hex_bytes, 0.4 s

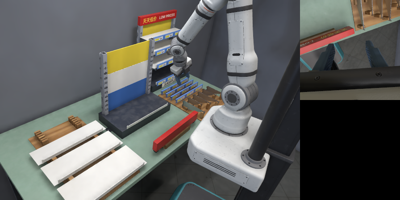R 230 612 1107, 29 92 28, 70 -40 58, 58. Base. Camera 937, 5 57 82, 100 -8 0

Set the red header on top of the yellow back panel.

757749ACB7948831537A2800800800
